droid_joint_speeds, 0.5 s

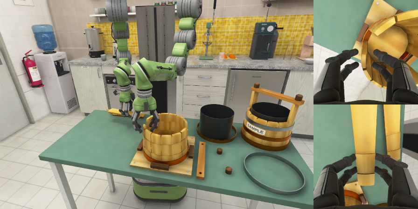R joints -11 -50 41 102 42 -117 -106, 258 -148 880, -4 5 -100, -92 39 5, 39, tips 18 -28 146, 18 27 146, -18 27 146, -18 -28 146. L joints -25 18 17 71 133 132 83, 519 -15 950, 2 -3 -100, -26 96 -3, 34, tips 19 25 147, 18 -25 147, -18 -25 147, -18 25 147. Torso joints 843. Base. Camera 1169 96 1370, -90 -8 -43, -7 100 -4

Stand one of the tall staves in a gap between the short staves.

[0.39, 0.61, 0.31, -0.85, 0.64, -0.59, 1.09, 0.81, 0.000, 0.000, 0.000, 0.000, 0.000, 0.000, 0.000, 0.000, 0.000, 0.000, 0.000, 0.000, 0.00, -0.22, 0.33, 0.18, -0.25, 0.39, -0.52, 0.73, 0.000, 0.000, 0.000, 0.000, 0.000, 0.000, 0.000, 0.000, 0.000, 0.000, 0.000, 0.000, 0.000, 0.000, 0.000, 0.000]
